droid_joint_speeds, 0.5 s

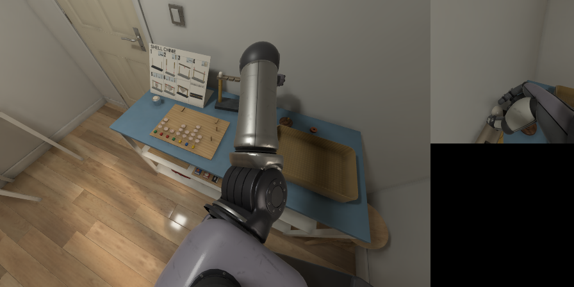R joints 134 51 -51 69 96 31 3, 222 -794 1033, 28 -72 -64, -92 -39 3, 16, tips 14 19 104, 13 60 105, 5 36 59, -8 34 53. Torso joints 834. Base. Head -55 58. Camera 90 -60 1492, 30 -43 -85, -82 -57 0

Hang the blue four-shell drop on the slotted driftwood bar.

[0.11, -0.18, -0.17, 0.23, 0.01, -0.07, 0.07, 0.74, -0.002, -0.005, 0.000, 0.000, 0.004, 0.000, 0.000, 0.000, 0.002, 0.000, 0.000, 0.000, 0.000, 0.000, 0.000, 0.000, 0.00, 0.00]
